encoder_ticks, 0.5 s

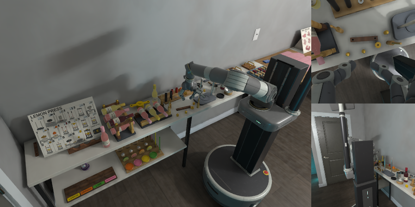R joints -8 59 -82 114 39 76 80, 355 -401 974, -6 -12 -99, -95 32 2, 35, tips 0 -30 176, 30 124 157, 0 28 178, -30 125 157. Torso joints 776. Base. Camera 1191 566 1906, -39 -68 -62, -86 50 -1
1954,2715,1118,3344,2493,2907,2956,35,0,-30,176,30,124,157,0,28,178,-30,125,157,776,0,0,2048

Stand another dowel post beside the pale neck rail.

1961,2781,1068,3443,2535,2881,3064,35,0,-30,176,30,124,157,0,28,178,-30,125,157,776,0,0,2048
